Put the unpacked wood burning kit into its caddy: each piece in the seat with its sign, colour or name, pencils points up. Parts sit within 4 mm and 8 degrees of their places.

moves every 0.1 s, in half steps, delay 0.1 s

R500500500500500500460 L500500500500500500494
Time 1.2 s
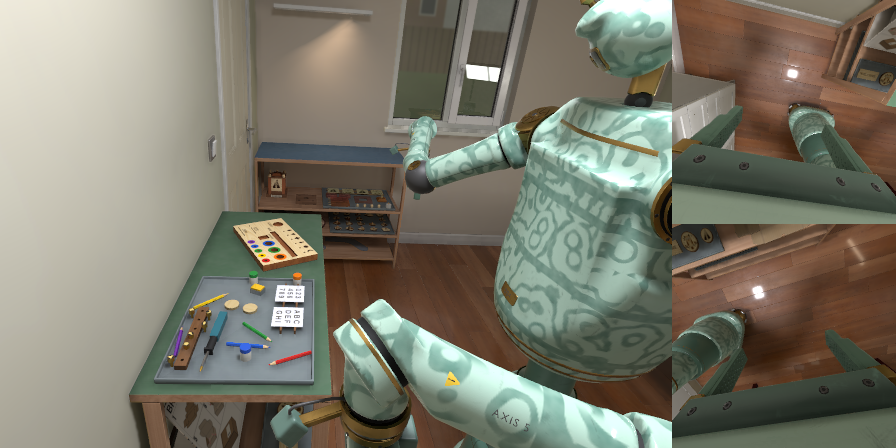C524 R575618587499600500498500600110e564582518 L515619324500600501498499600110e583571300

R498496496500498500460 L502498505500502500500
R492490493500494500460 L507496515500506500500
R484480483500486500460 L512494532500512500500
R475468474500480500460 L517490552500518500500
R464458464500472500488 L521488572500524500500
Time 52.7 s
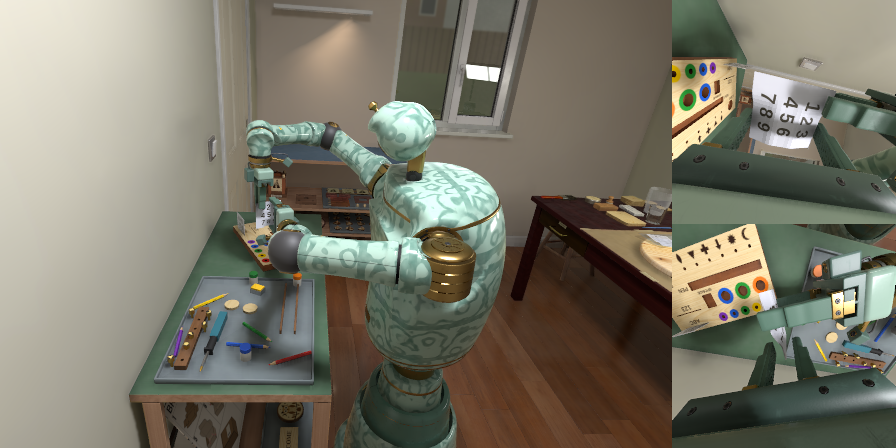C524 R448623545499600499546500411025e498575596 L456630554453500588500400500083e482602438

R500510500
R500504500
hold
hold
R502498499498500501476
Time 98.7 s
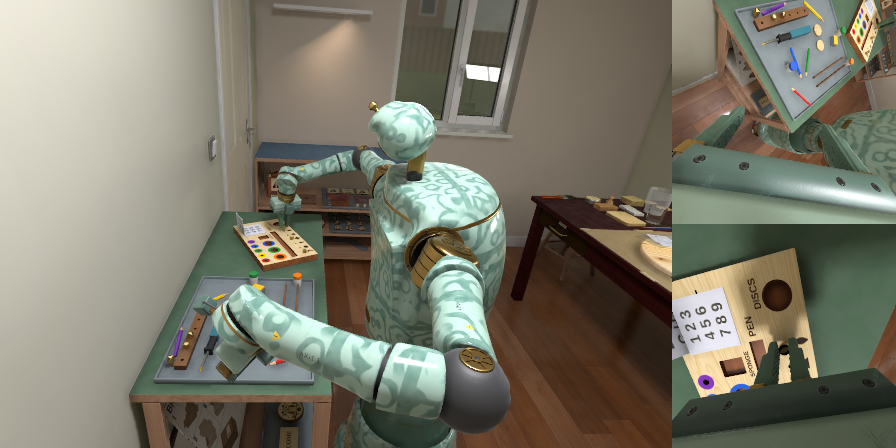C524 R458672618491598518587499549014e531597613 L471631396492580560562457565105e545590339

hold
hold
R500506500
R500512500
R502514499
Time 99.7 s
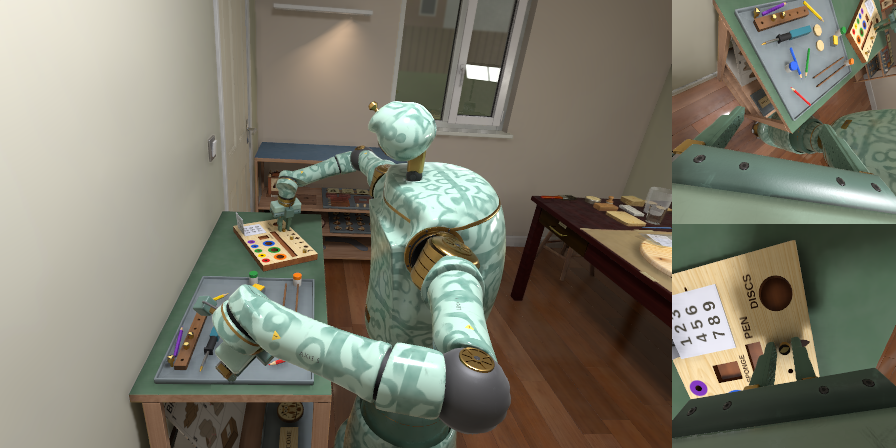C524 R458676618491598518587499550022e530597613 L471631396492580560562457565105e545590339

hold
hold
R500486500
R501476496500498500503
R494472470501492504500
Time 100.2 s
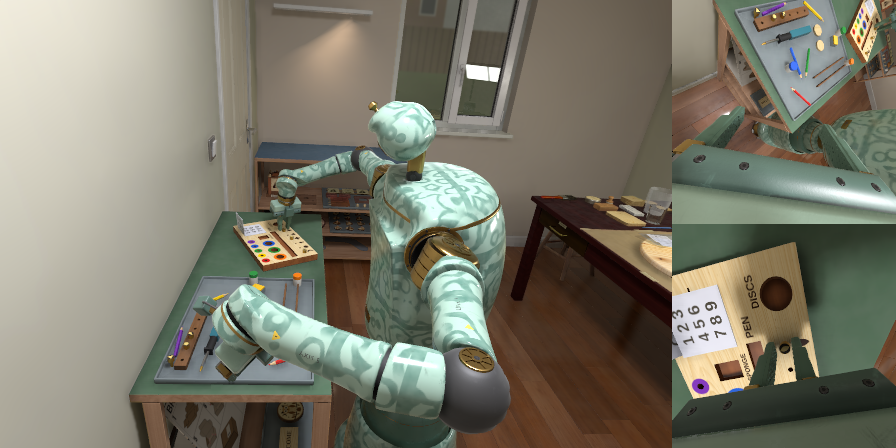C524 R458674618491598518587499550024e530597613 L471631396492580560562457565105e545590339

R486474441502484506500
R477482417500478506500
R473492399501476508500
R473498393501474508500
R475498392501474508500e452486489
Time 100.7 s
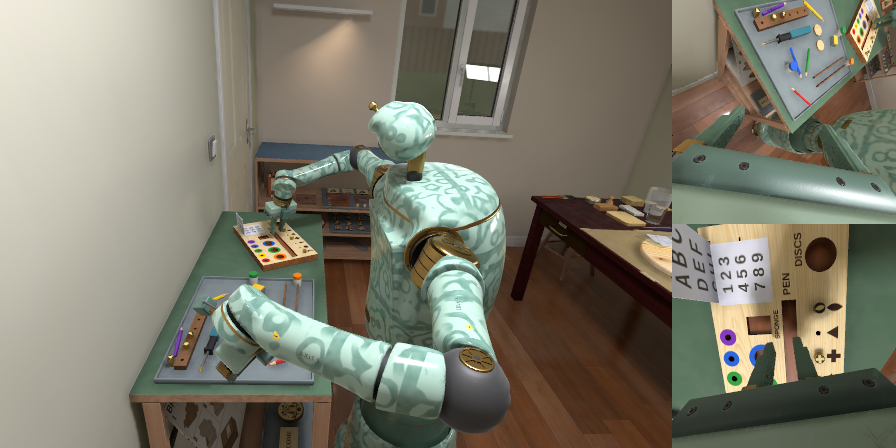C524 R452670598482597517576503564025e528596613 L471631396492580560562457565105e545590339

R475498392501474508500e443480484
R473496393501474510500e440482479
R475498392501474508500e441492476
R475498392501474508500e434494468
R475498392501474508500e429492461
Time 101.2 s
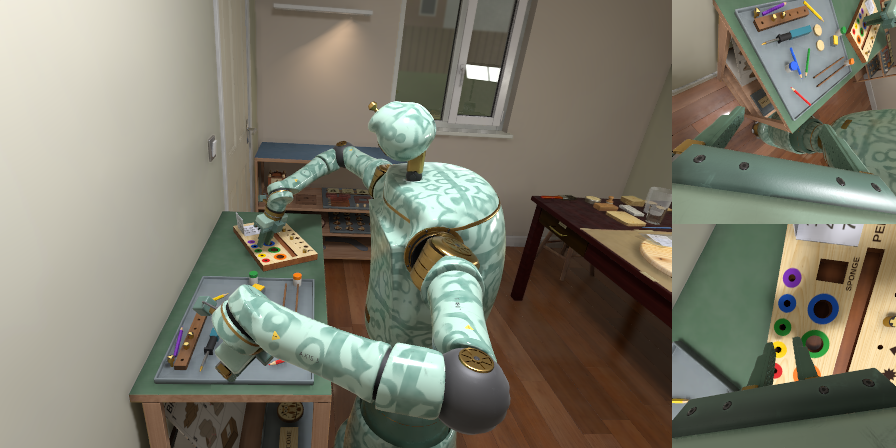C524 R444669568471595513558507581025e512593608 L471631396492580560562457565105e545590339

R473496393501474508500e430492457
R475498392501474508500e430492451
R475498392501474510500e432496446
R474496390501474510500
R475496392501474508500
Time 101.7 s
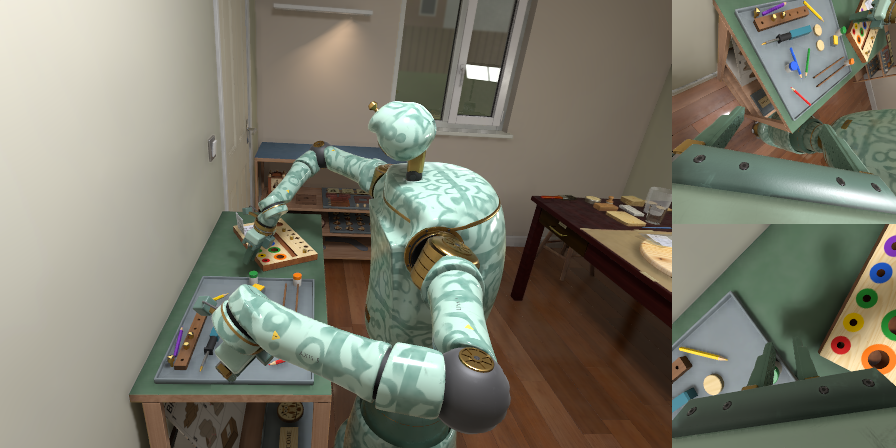C524 R437669538461592507535509593025e492591595 L471631396492580560562457565105e545590339

R475498392501474508500
R475498392501474508500
R475496392501474508500
R475496392501474510500
R476496392501474510500
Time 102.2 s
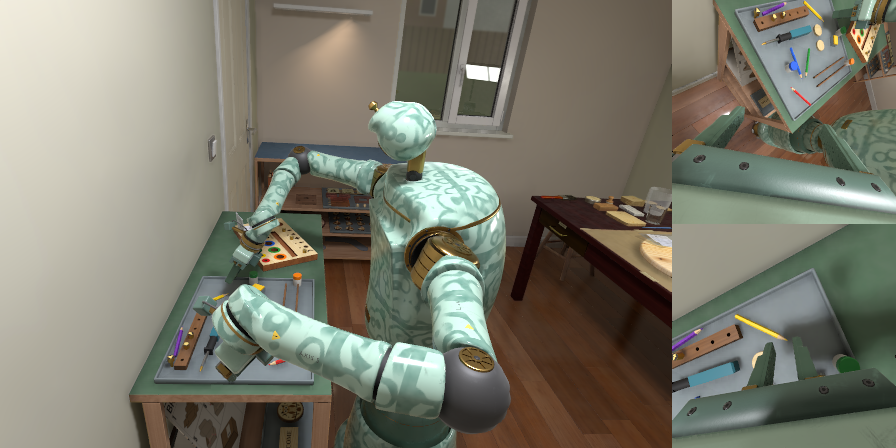C524 R429669508453588497511509599025e477591575 L471631396492580560562457565105e545590339

R476496392501474508500
R475496392501474508500
R475496392501472510500
R475496392501472510500
R475496392501474510500
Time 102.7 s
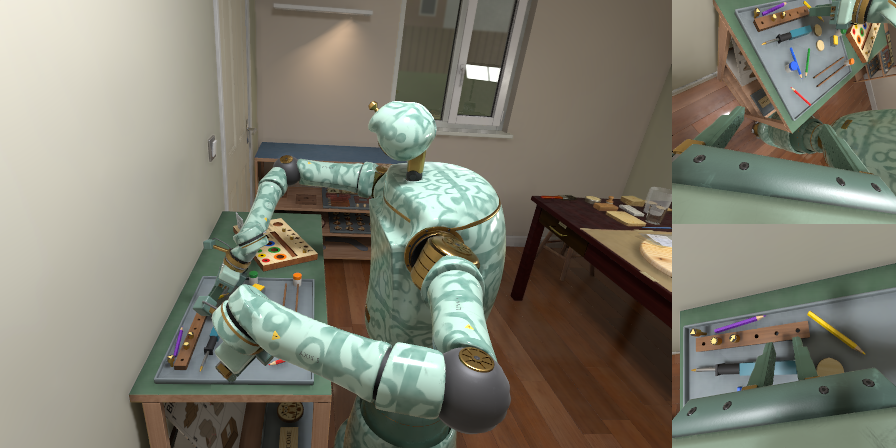C524 R422668478448585487485507599025e468593552 L471631396492580560562457565105e545590339

R475496392501474510500
R475496394501474510500
R476494396501476508500
R478496402501476508500
R479502416501478508500
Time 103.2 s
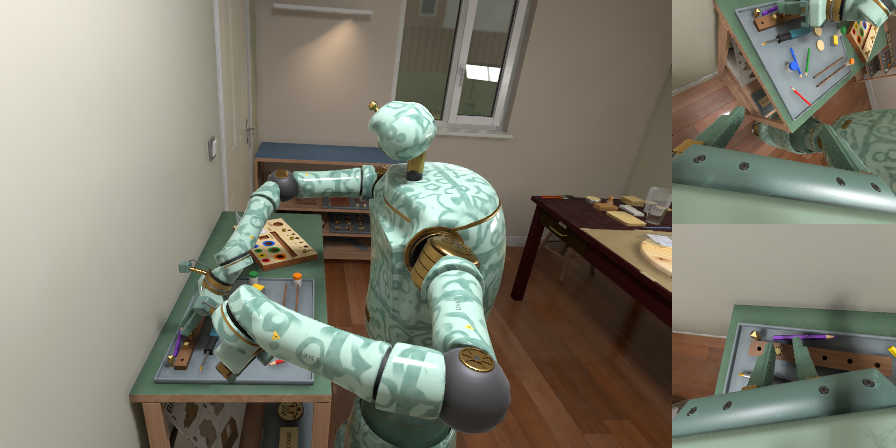C524 R415668448447581475462503592025e467597528 L471631396492580560562457565105e545590339

R483506434501484508500
R489508462502490506500
R494510483501494502500
R496506495499496503500
hold
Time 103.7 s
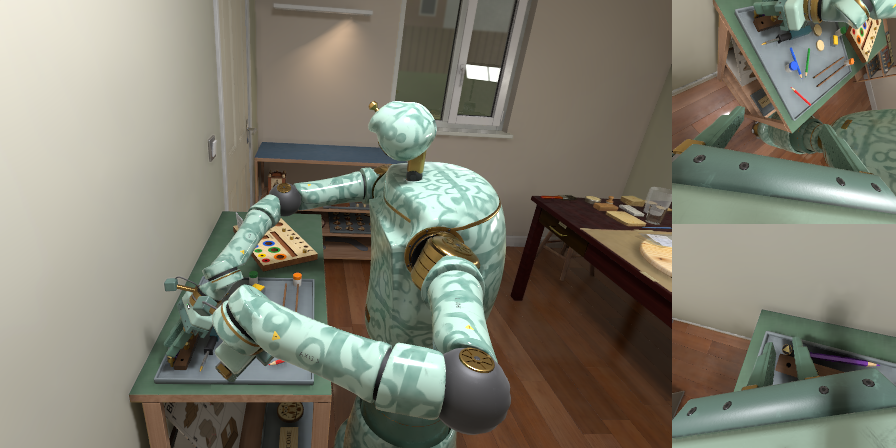C524 R412670435447579470451500587025e470603513 L471631396492580560562457565105e545590339

R499500503500500500500
hold
hold
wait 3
R501506502
R501512502
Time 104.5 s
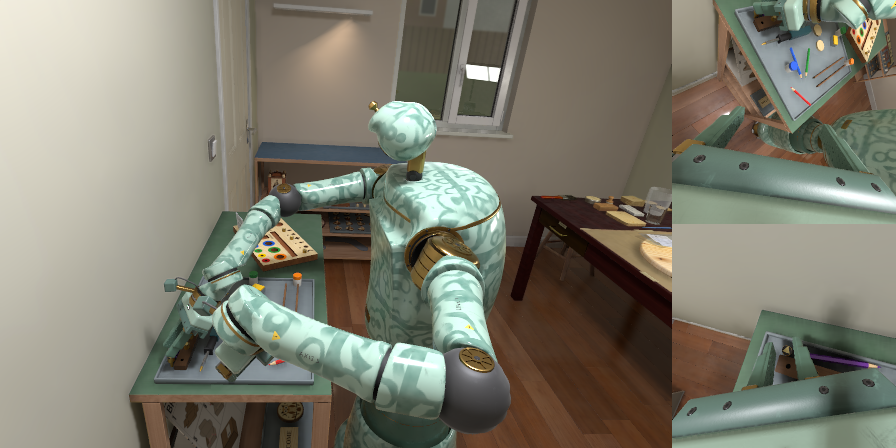C524 R412671435446579470451500587025e470603513 L471631396492580560562457565105e545590339

R501518502
R501522502
R500518500
R500510500
hold
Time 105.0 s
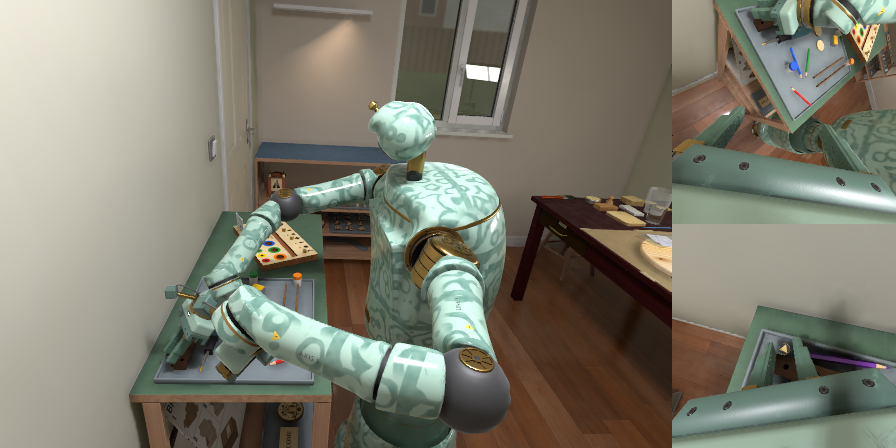C524 R412675435446579470451500587025e471606513 L471631396492580560562457565105e545590339

hold
R502500499500500500487
hold
hold
hold
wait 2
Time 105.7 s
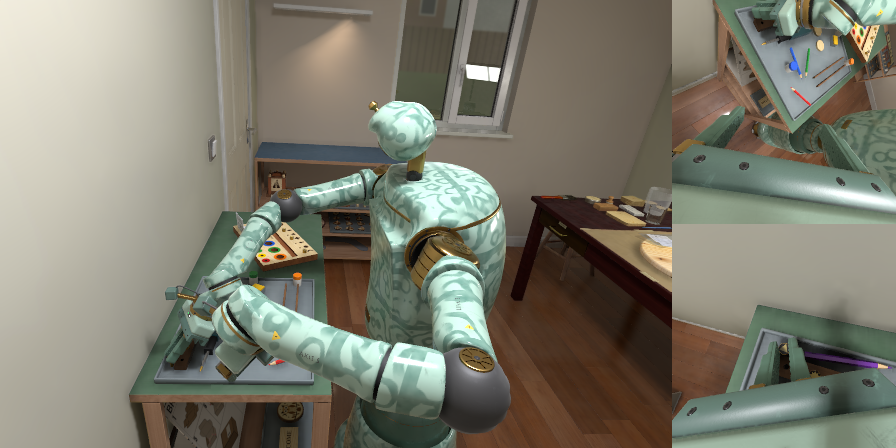C524 R412676435446579470451500587014e471607512 L471631396492580560562457565105e545590339

R501492502
R501482502
R501470502
R502464506500502500500
R506460530500506500500
R510460558500508500500
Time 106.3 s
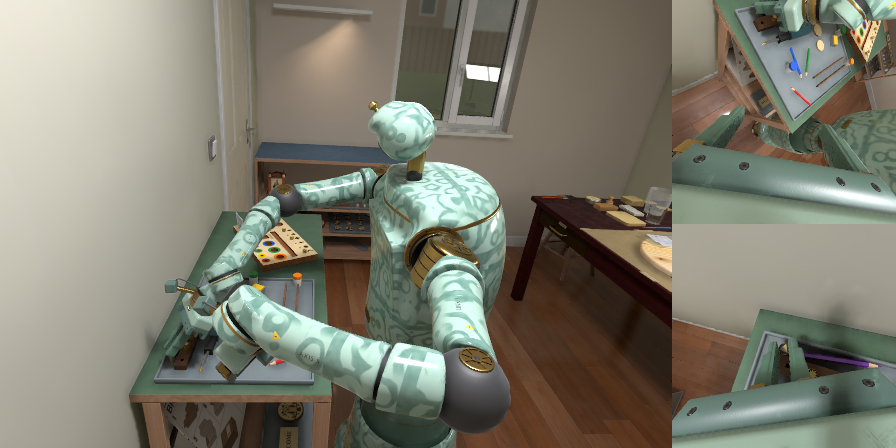C524 R412670436446579470451500587014e470603514 L471631396492580560562457565105e545590339

R515472586500510500500
R519486601500512500500e487474594
R519496608500514500500e494482596
R519498608499514498500e501484593
R522498609501514497500
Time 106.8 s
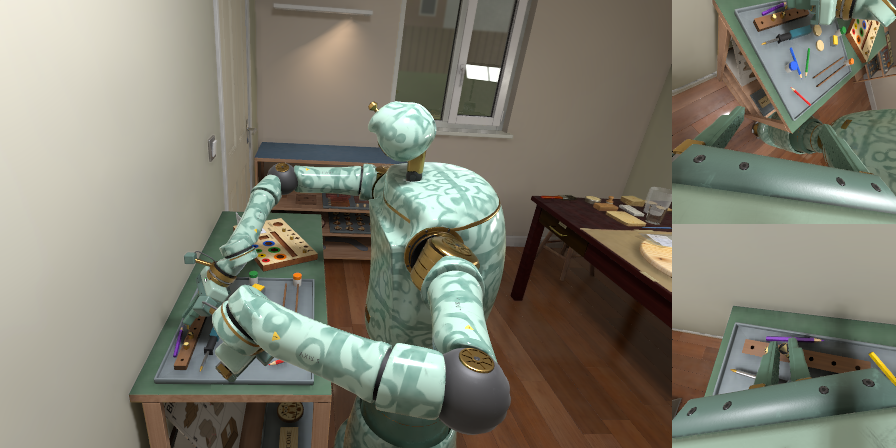C524 R416664458443578475460500592014e466594536 L471631396493580560562456565105e545590339

R524500608502514499500
R523502608500514500500
R524500608500514500500
R524500608500514500500
R526500610502514499500
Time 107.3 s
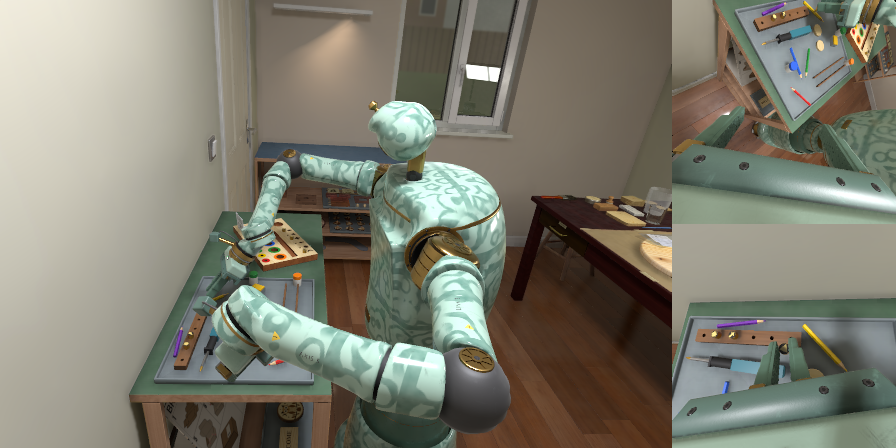C524 R423664488440578482472500596014e470590561 L471631396492580560562456565105e545590339

R525500608502514499500
R527500607499514498500
R527500607499514498500
R529498606502514499500
R531500606502514499500
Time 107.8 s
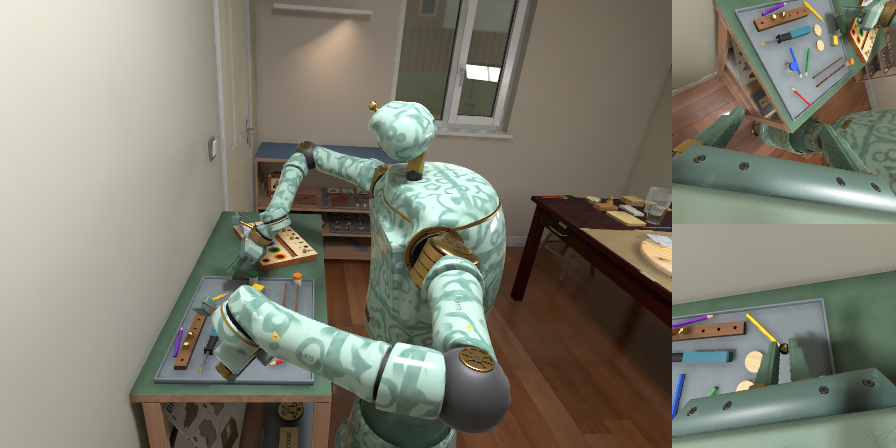C524 R430663517439579490485501599014e483589584 L471631396492580560562456565105e545590339

R531500606500514500500
R531500606500514500500e589522572
R532498603500512500500e597528565
R532498603500512500500e602528555
R534498602503514501500
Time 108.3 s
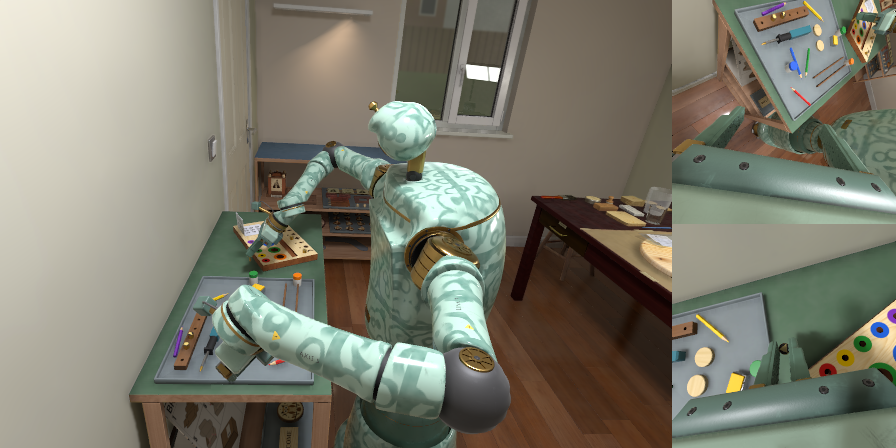C524 R439663546438579498497501600014e506593605 L471631396492580560562456565105e545590339

R535498604503514501500
R535500604500514500500
R536500602500514500500
R538500601500514500500
R536498602500514500500
